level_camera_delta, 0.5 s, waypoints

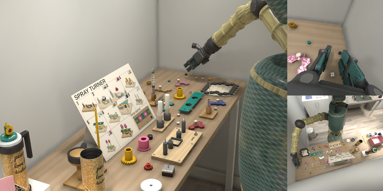R 252 846 2264, -51 71 48, 69 0 72, 33. Base. Camera 926, -1 41 91, 100 3 0

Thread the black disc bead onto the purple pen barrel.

R496527543498500497500 B500500500
